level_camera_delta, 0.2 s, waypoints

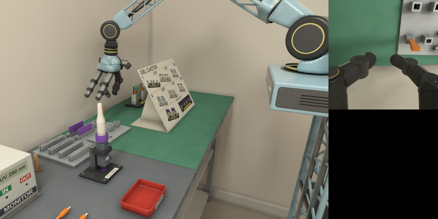R -241 325 1109, -5 100 3, -46 1 -89, 22, tips 0 -24 176, 30 125 157, 0 22 178, -30 125 157. Base. Camera 468, 1 34 94, 100 -3 0

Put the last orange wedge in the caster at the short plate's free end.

R480506452499501499501t500499501i500500500m500500500r500500500 B500500500
